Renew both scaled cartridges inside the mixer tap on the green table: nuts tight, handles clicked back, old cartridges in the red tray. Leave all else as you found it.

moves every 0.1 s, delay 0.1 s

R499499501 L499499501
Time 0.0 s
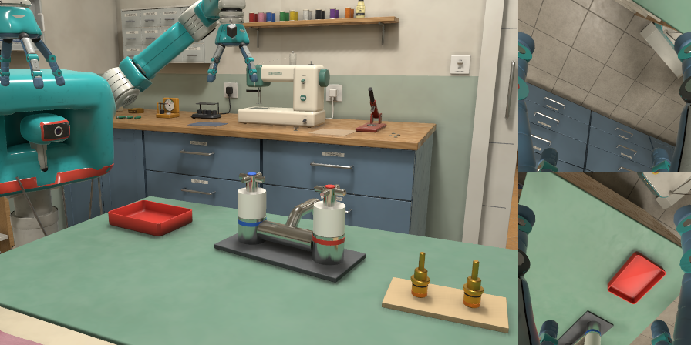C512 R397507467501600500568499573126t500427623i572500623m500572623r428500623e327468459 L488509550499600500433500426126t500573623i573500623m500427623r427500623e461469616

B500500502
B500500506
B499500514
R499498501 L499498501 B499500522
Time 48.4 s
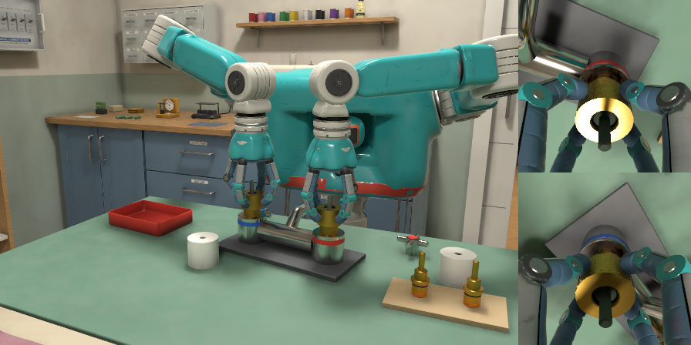C512 R501561462500600500591500458035t500476623i524500622m500525623r476500623e456489516 L534561440500600500585500553038t500525624i527500623m500474624r474500624e605502453

R501496501499459500500t500530480i460500470m500459469r540500469 L500497501499459500500t500474485i466500480m500536477r533500480e498491503
R501496501499448499500i460500469m500458468r541500468 L500496501499448501500t500479490i474500487m500529485r526500487
R501496501500445499500t500530479i459500468m500458467r541500467 L500496501499445501500t500477488i471500484m500531482r528500484
R501496501500444500500 L500497500500444501500t500475486i469500482m500534479r531500481
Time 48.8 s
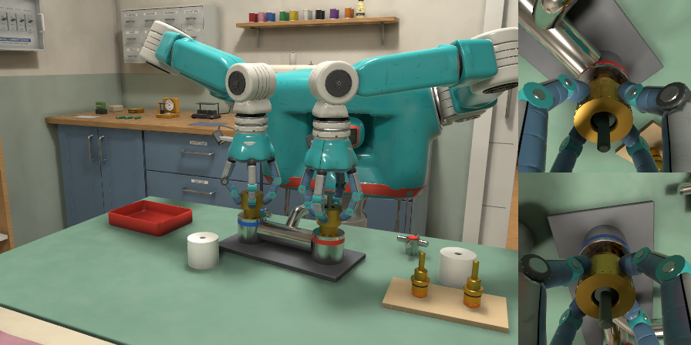C512 R501561462500600500599500513034t500477622i524500622m500524622r476500622e455492516 L534561440501600500543500590034t500523623i525500622m500476623r477500622e604499454

R501496501500444500500e499504499 L500497500500444501500t500474485i467500480m500535477r533500480
R501496501500444500500 L500496500499444500500
R501496502500444499500 L500497500499444500500m500535478
R501496502499444499500 L500497500499444501500r532500480e498489504
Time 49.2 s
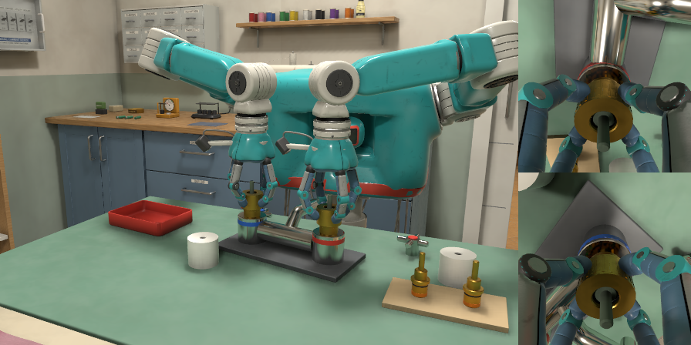C512 R501561462500600500556500583034t500477622i524500622m500524622r477500622e454495515 L534561440501600501462500592034t500523623i524500622m500476623r477500622e604496455

R501496502499444500500 L501496500499444501500
R500496502500445500500 L501497500499444500500
R500496501500444500500 L501497500499444500500
R500496501500444499500 L501497500499444501500
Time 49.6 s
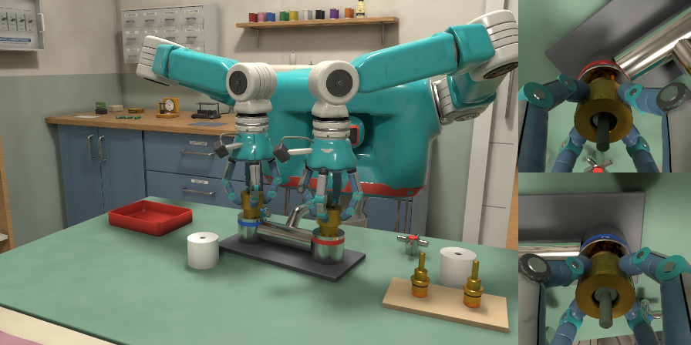C512 R501561462500600500477500597034t500477622i524500622m500524622r476500622e452499515 L534561440500600501406500534034t500523623i524500622m500476623r477500622e603493457

R500496501500444499500 L501497500499444501500m500536477r533500480e497488506
R500496501500444500500 L501497500500444500500
R500496501500444500500 L501497501500444500500
R500496501500445500500 L501497501500444500500
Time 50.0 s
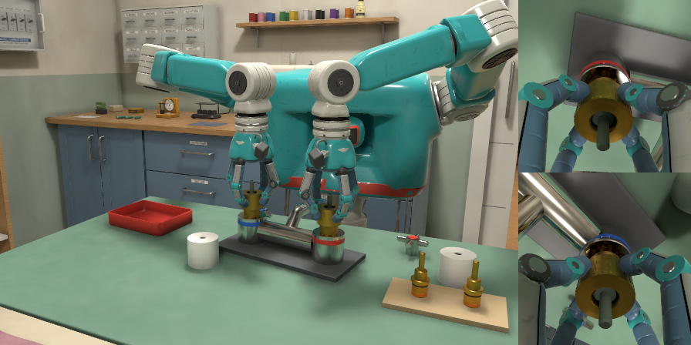C512 R501561462500600500412500547034t500477622i524500622m500524622r476500622e451503514 L533561440500600500412500452034t500523623i524500622m500476623r477500622e601488459

R500496501500445499500e499503500 L501497501499445500500
R500496501500444499500e499502500 L501497501499445500500e493487509
R500496501499445500500e500503499 L501497501500445500500
R500496500499444500500e499503500 L501497501500444500500
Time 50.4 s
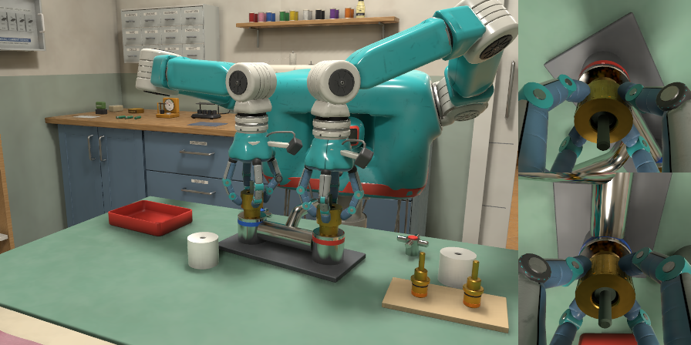C512 R501561462500600500406500467034t500477622i524500622m500524622r476500622e451505514 L533561440500600500476500403034t500523623i524500622m500476623r477500622e599484462

R500496500500444500500 L501497502500444500500
R500497500500445500500 L501497502500445500500
R501497500500444500500 L501497502500444500500
R501497500500446500500 L500497502500447500500
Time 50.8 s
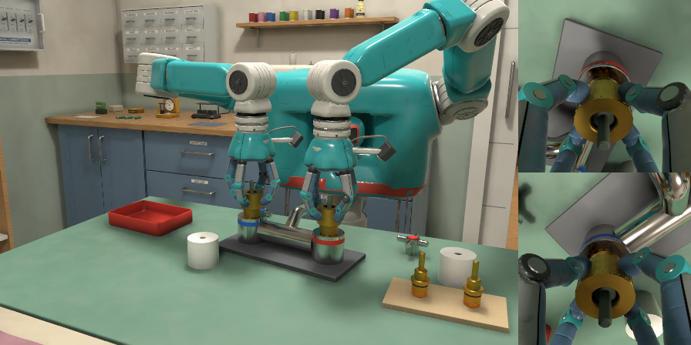C512 R501561462500600500462500408034t500477622i524500622m500524622r476500622e450507514 L534561440500600501557500418034t500523623i524500622m500476623r477500622e596479465

R501497500500450500500 L500497502500451500500
R501497500500463500500 L500497502500463500500
R501497500500483500500 L500497502500482500500
R501497500500496500500
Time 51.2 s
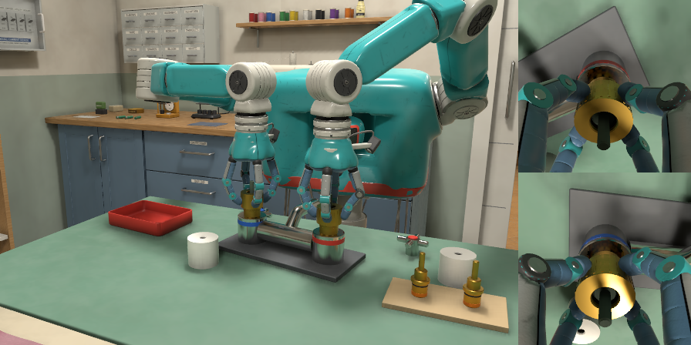C512 R500561462500600500531500405034t500477622i524500622m500524622r476500622e450509514 L534561440501600500597500474034t500523623i524500622m500476623r477500622e592476469

hold
hold
R501497500500499500500t500517492i475500487m500474487r525500487 L500497502500500500500t500486494i482500492m500520491r518500492
Rt500499500i499500500m500499500r501500500 Lt500499500i499500500m500501500r501500500
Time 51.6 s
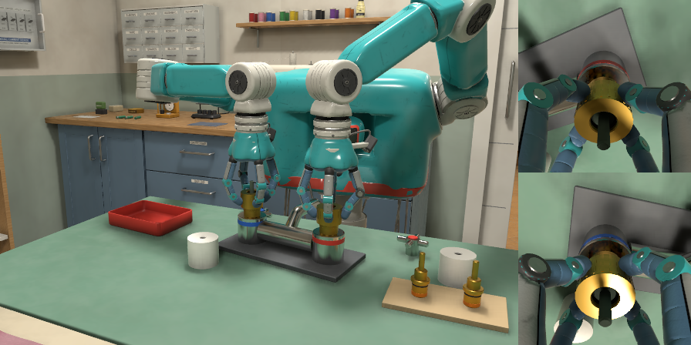C512 R500561462500600500535500406034t500477622i524500622m500524622r476500622e450509514 L534561440500600500598500479034t500523623i524500622m500476623r477500622e592476469

R501497500500507500500t500499500i501500500m500501500r499500500 L500497501500507500500t500501500i501500500m500499500r499500500
R501497501500518500500t500498500i502500500m500502500r498500500 L500498501500518500500t500502500i502500500m500498500r498500500
R501498501500534500500t500498500i502500500m500503500r497500500 L500498501500534500500t500503499i503500499m500497499r497500499
R501499501500548500500t500494500i506500500m500507500r493500500 L501499501500548500500t500508500i508500500m500492500r493500500
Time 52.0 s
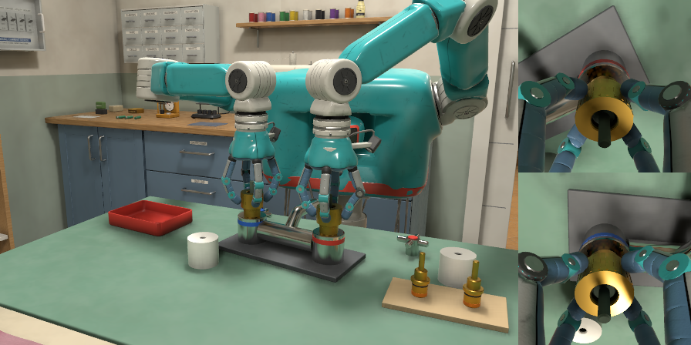C512 R501560462500600500517500402040t500473623i527500623m500527623r473500623e450509514 L534561440500600500592500461040t500527624i527500623m500473624r473500623e593476469

R501499501500555501500t500493500i507500500m500507500r492500500 L501499501500555500500t500508499i509500500m500493500r492500500
R500499501500555501500r495500500e501492501 L501499501500556500500t500505500i505500501
R500499501500555500500 L500499501500555500500r497500501
R500499501500556500500 L501499501500555499500r499500500
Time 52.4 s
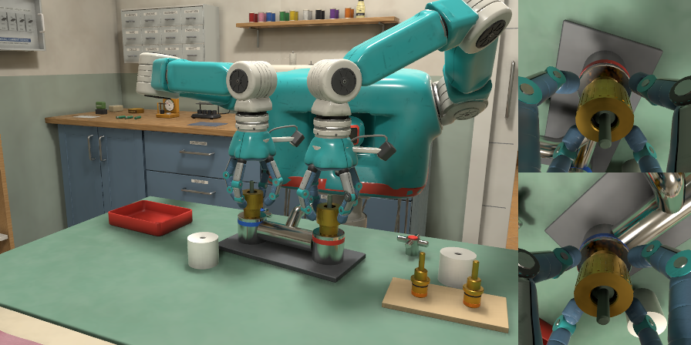C512 R501560462500600500441500419054t500466623i533500623m500533623r466500623e451506514 L534561440500600501535500406055t500534623i535500623m500466623r466500623e597480464

R500499501500556500500 L500499501500555499500
R500498501500555500500 L500498500500555500500e505509494
R500498501500555500500 L501498500500555500500
R501498501500555501500 L501499501500555500500
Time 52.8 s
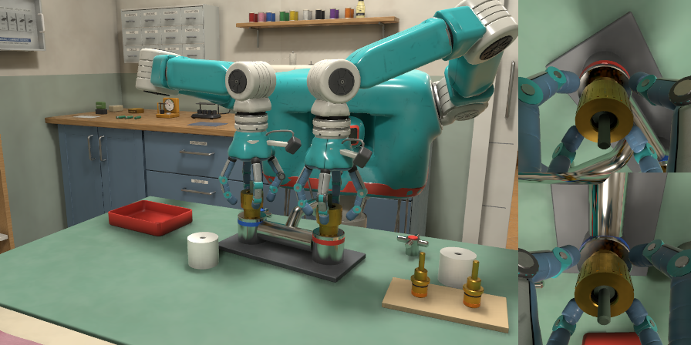C512 R501560462500600500400501490055t500466623i534500623m500534623r466500623e451504514 L534561440500600500454500411055t500534623i535500623m500466623r466500623e599485461

R501499501500556501500e501491502 L500499501500556500500
R500499501500556500500 L500499501500556500500
R500498501500555500500 L500498501500555500500
R500498501500555500500 L501498501500555500500
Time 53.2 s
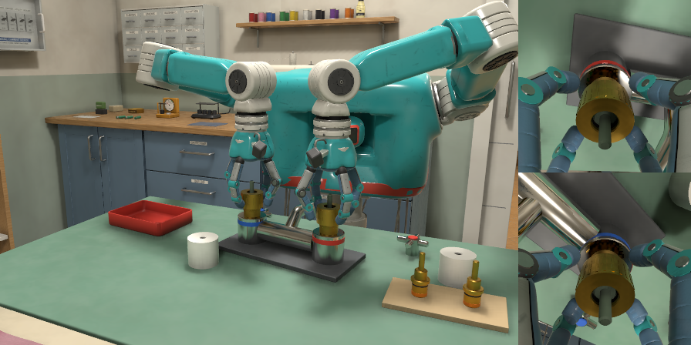C512 R501560462500600500426500568055t500466623i534500623m500534623r466500623e451501515 L534561440500600500403500475055t500534623i534500623m500466623r466500623e602490458

R500499501500555501500 L501498501500555500500e502506497
R500499501500556501500 L501499501500556499500
R500498501500556500500 L500499501500556499500
R500498501500556500500e503491501 L500499501500556500500
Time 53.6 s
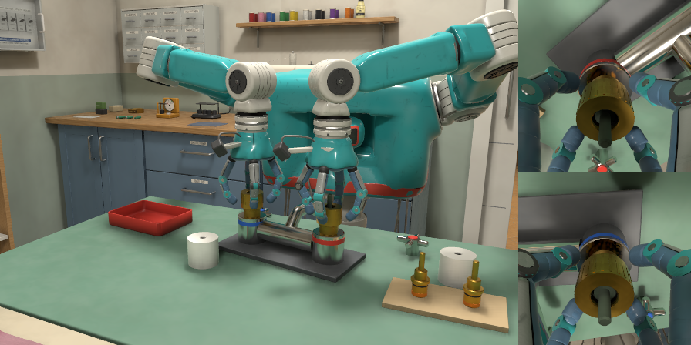C512 R501560462500600500501500600055t500466623i534500623m500534623r466500623e452499515 L534561440501600500417500555055t500534623i534500623m500466623r466500623e603493457

R501499501500556501500 L500498501500555500500
R501498501500556501500 L501498501500555500500
R500498501500555500500 L500498501500555500500
R500498501500555500500 L500499501500556499500e501507498
